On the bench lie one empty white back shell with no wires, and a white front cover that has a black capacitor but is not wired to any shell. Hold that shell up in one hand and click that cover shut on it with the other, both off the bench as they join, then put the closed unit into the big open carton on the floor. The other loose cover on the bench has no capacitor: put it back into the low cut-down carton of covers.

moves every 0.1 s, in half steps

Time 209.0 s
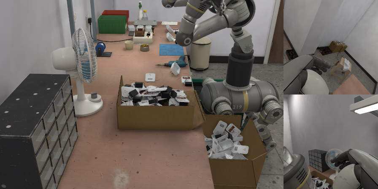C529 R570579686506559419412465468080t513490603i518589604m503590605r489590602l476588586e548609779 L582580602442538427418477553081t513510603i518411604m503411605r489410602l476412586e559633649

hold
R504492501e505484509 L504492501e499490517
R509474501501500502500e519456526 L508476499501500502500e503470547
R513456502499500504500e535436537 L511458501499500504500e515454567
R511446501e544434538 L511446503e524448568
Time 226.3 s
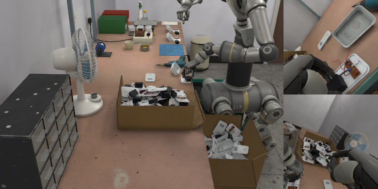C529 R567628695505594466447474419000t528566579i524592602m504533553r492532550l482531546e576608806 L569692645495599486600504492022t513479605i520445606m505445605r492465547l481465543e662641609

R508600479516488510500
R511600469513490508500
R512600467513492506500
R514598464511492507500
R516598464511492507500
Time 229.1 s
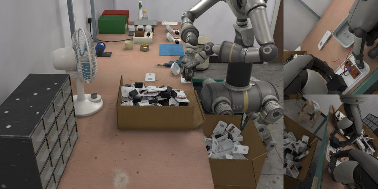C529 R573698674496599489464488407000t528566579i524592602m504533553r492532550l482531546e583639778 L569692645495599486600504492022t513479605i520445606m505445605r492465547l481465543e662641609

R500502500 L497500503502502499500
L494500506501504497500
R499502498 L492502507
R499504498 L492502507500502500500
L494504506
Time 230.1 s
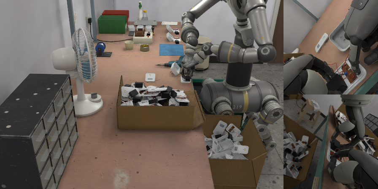C529 R573698674496599488464488407000t528566579i524593602m504533553r492532550l482531546e584639778 L568693648496599487599503490022t513479605i520445606m505445605r492465547l481465543e660642610

Ri500499501
R500504500
hold
hold
Ri499500500
hold
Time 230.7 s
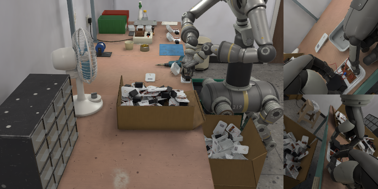C529 R573698674496599488464487408000t528566579i524593602m504533553r492532550l482531546e584640778 L568693648496599487599503489022t513479605i520445606m505445605r492465547l481465543e660642610

L500504500
hold
Ri500499500 L499504498
L499504498
hold
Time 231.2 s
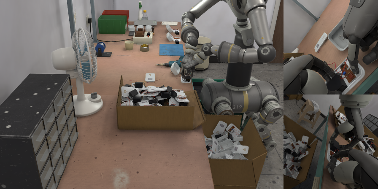C529 R573698674496599488464487408000t528566579i524593602m504533553r492532550l482531546e584640778 L568693648496599487599503489022t513479605i520445606m505445605r492465547l481465543e660643611

Ri500498500
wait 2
R500504500 Lt501491498i499505499m500504499r500499500
Lt500499500i500501500m500501500r500499500
R500504500 Lt500501500i500499500m500499500r500501500
Lr500501500
Lt500501500i500499500m500499500
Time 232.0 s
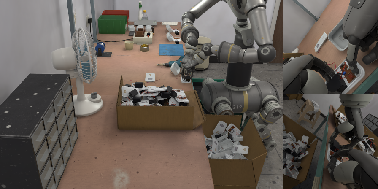C529 R573698674496599488464487408000t528566579i524593601m504533553r492532550l482531546e584640778 L568693648496599487599503490025t513481605i520443606m505443605r492465547l482465543e660643611

R500506500 Li500499500m500499500
Ri500499501 Lt500504500i500495500m500495500
R500504500 Li500493500r500500502l500501503
Ri500498502 Lt500502500r500501505
Ri500496502 Li500498500r500501504l501502505
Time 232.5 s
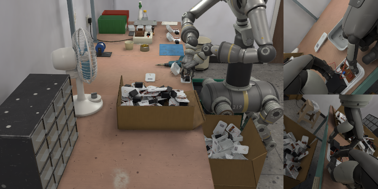C529 R573698674496599488464487408000t528566579i524593602m504533553r492532550l482531546e584640778 L568694648496599487599503490034t512485605i520437606m505438605r492466549l481466545e660643611

L500500500t500499500l500500503
Ri500497501 Li500501500r500500502l500500502
Ll500500501
Lr500500502l500500501
Lr500500502
L500498500l500500501
L500492500r500500502l501501501
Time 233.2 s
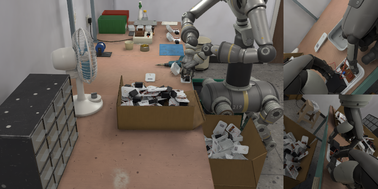C529 R573698674496599488464487408000t528566579i524592602m504533553r492532550l482531546e584640778 L568693648496599487599503489033t513484605i520438606m505438605r492466554l481466549e660643611

Ri499497501 L499482498l501501501
L499470498
L498458501
L500450500
L500452500
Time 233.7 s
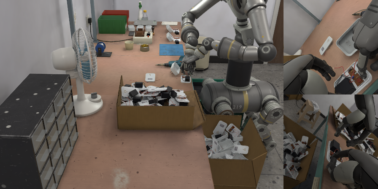C529 R573698674496599488464487408000t528566579i524592602m504533553r492532550l482531546e584640778 L568684648496599487599503490033t513484605i520438606m505438605r492466556l482467550e659640608

L500464500
L498478501
hold
L500500500
hold
hold
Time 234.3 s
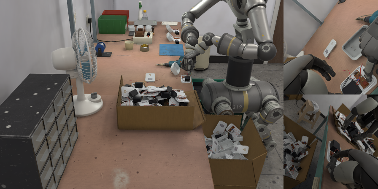C529 R573698674496599488464487408000t528566579i524592602m504533553r492532550l482531546e584640778 L568679648496599487599503490033t513484605i520438606m505438605r492466556l482467550e658638606

L496504501502504499500t500496500i500505500m500504500
L490508503504510501500t500494500i500506500m500505500
L484512503509518501500i500506500m500505500
L481516506513526500500t500497499i500503499m500502499
L477518507513528500500t500492498i500505499m500504499r500500499l500500499
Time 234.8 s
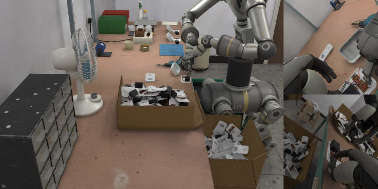C529 R573698674496599488464487408000t528566579i524592602m504533553r492532550l482531546e584640778 L565681650494600493597504477022t513478605i520444606m505443605r492466556l482467550e656635603

L475520508515530501500t500499500i500501500m500501500r499500500l500500501
L475520508515532501500t500496499i500503499m500503499r500500499l500500499
Ri500497501 L475520506515530501500t500502501i500498500m500500501r500500501l500500501
L477520507515528501500
L479520507513526502500m500499501
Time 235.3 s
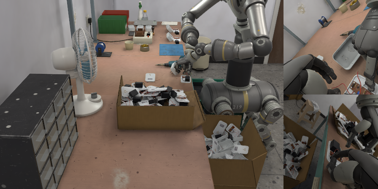C529 R573698674496599488464487408000t528566579i524592602m504533553r492532550l482531546e584640778 L558687652493599509587510451018t513476604i520445605m505445605r492466556l482467550e647629598

L482522504509520501500t500501500
L488522502506512500500
Ri500498501 L495522504504506501500
L499522503
L502518499
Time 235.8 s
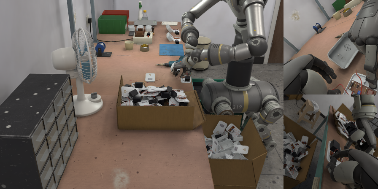C529 R573698674496599488464487408000t528566579i524592602m504533553r492532550l482531546e584640778 L556693653494599515581514443019t513476604i520445605m505445606r492466556l482467550e643630599

L499510498
L500506500
hold
hold
Lt500497500i500502500m500504499
Ri499497501 Lt500496500i500504500m500506499
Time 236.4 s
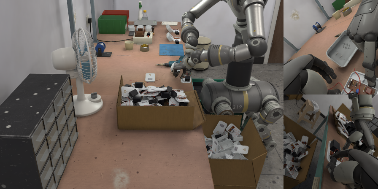C529 R573698674496599488464487408000t528566579i524593602m504533553r492532550l482531546e584640778 L556694653494599515581514443018t513476604i520445605m505445605r492466556l482467550e643630600

Lm500505500
Lt500496500i500504500m500504500
Lt500497500i500504500m500504500
Lt500497500i500504500m500505500
Lt500497500i500504500m500505500
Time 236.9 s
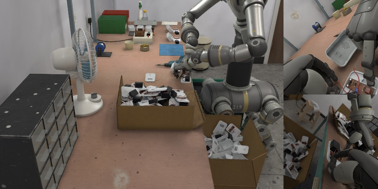C529 R573698674496599488464487408000t528566579i524592602m504533553r492532550l482531546e584640778 L556694653494599515581514443006t513470604i520451605m505453605r492466556l482467550e643631600

Ri500497501 Lt500497500i500504500m500505500
Lt500497500i500505500
Lt500496500i500505500
hold
Lt500496500
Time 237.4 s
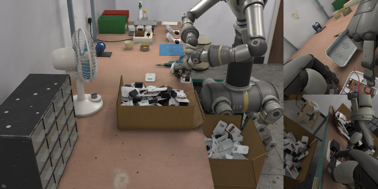C529 R573698674496599488464487408000t528566579i524592602m504533553r492532550l482531546e584640778 L556694653494599515581514443000t513467605i520457606m505458605r492466556l482467550e643631600

Lt500496499i499503499m500503499r500500499l500500499
Lt501491496i498505498m499506497r500500497l500500498
Lt500494497i499504498m499504498l501500498
Lt500494497i499504498m499504498l501500498
Lt500494498m500503498r500500498l500500498
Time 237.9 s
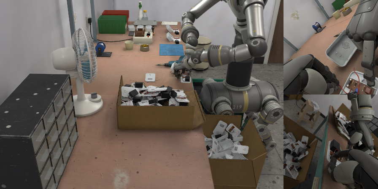C529 R573698674496599488464487408000t528566579i524592602m504533553r492532550l482531546e584640778 L556694653494599515581514443000t513464603i519460604m505459605r492466553l483467548e643631600

Lt501493498i499503499r500500498l500500498
L502498499500496500500t501492497i499504499m500504498r500500498l500500498
L502494499500492500500t501490497r500500498l500499498
L507492502500486500500t501489496i498506498m499505497
L509492503500478500500t501488495i498506497m499506496r500499498l500499498
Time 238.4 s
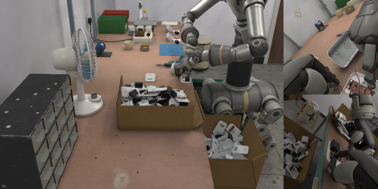C529 R573698674496599488464487408000t528566579i524592602m504533553r492532550l482531546e584640778 L557693653493599515584514448000t513463604i520459605m505459605r492467550l482466545e645631600

L509490503500472500500t502488495i498507497
L511490503500470500500t501495498i499503499m500503499r500499498l500499498
L511492503500470500500t501499500i500502500m501501500l500499499
L511494501500468500500i500502499r499499500l500500501
L511498501500468500500t500499499i500502499m500501499r500499501
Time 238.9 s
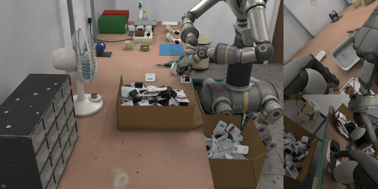C529 R573698674496599488464487408000t528566579i524592602m504533553r492532550l482531546e584640778 L560690654489599512595514474000t512465604i520459605m505459605r492465548l482465544e656639607

L511500501500468500500t500497499r500500502l501501502
L509502501500472500500
L508504504500476500500i500499500m500501500
L505506503500484500500r500500501
L503506503500492500500
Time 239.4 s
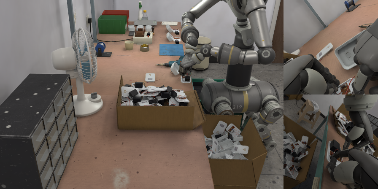C529 R573698674496599488464487408000t528566579i524592602m504533553r492532550l482531546e584640778 L562691654486599510599514498000t512465604i520460605m505459605r492465550l482466545e663648618

hold
hold
hold
L498500501500504500500t500498499i501497501m500500499l500500501
L496498499500510500500t500505500i502491502m500493501r500500502
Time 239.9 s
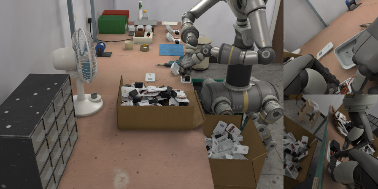C529 R573698674496599488464487408000t528566579i524592602m504533553r492532550l482531546e584640778 L562691655486599510599514498000t512465604i520460605m505459605r492465551l482466546e663649618

L489498497500520500500t500513500i503484502m500485501r500502503l500501503
L484498497500526500500t500516500i501483501m500485500l500501504
L484498495500530500500i500487499m500489500r500501502
L484496495500532500500t500506500i499493499
L486498494500530500500t500501500i499497499m500498500
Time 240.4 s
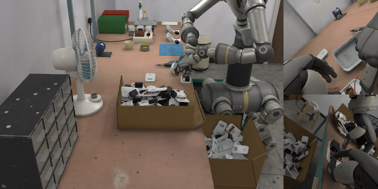C529 R573698674496599488464487408000t528566579i524592602m504533553r492532550l482531546e584640778 L558690654489599512595514473026t512481604i521442606m505442606r492467554l482467550e654639607

L486498496500528500500t501499500i499500499r500499501
L488498495500522500500
L492498496500514500500
hold
Ri499497501
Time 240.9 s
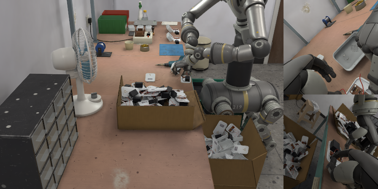C529 R573698674496599488464487408000t528566579i524592602m504533553r492532550l482531546e584640778 L556690653491599514589514458026t513480604i520442605m505441605r492466555l482467550e648632601

hold
hold
L498502501499504496500t500498501i500502501m500504500
L496504499496510493500t500496501i500504501m500505500
L496508499493516492500t500496500i500505500m500505500
L494510500490520488500t500497499i500503499m500502499
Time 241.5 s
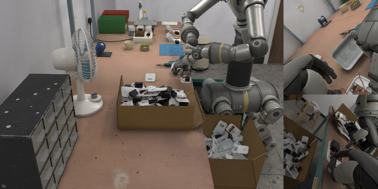C529 R573698674496599488464487408000t528566579i524592602m504533553r492532550l482531546e584640778 L555691653496599511587509451019t513477605i520445606m505446605r492466555l482467550e644631600

Ri500497502 L494512502490518488500t500492498i499505499m500504499r500500499l500500499
L496514501493514492500t500499500i500501500m500501500r499500500l501500500
L498516501496510495500t500496499i500503499m500502499l500500499
L498514501t500502501i500499500m500499500r500500501l500500501
Ri499495501 L498510501
